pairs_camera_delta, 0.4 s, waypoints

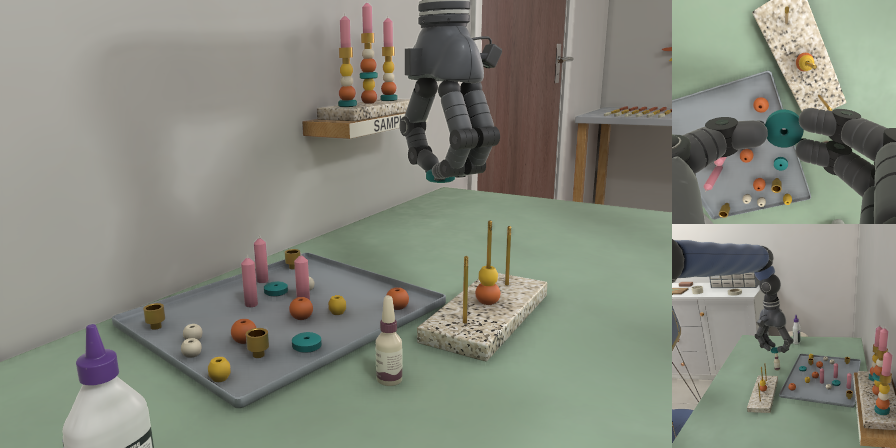R 132 -64 744, 3 96 27, 40 24 -88, 26, tips 0 -26 159, 15 22 160, -15 22 160. Base. Camera 343, -4 -96 -27

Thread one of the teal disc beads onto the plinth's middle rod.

position x=+61 y=+2 z=-8 rotation rx=-0.3 ry=+0.2 rz=-0.7 grip=-15 thumb thumb_x=+0 thumb_y=+3 thumb_z=-1 index index_x=+0 index_y=-3 index_z=-1 middle middle_x=+0 middle_y=-3 middle_z=-1 | base forward=+0 left=+0 turn_left=+0.0
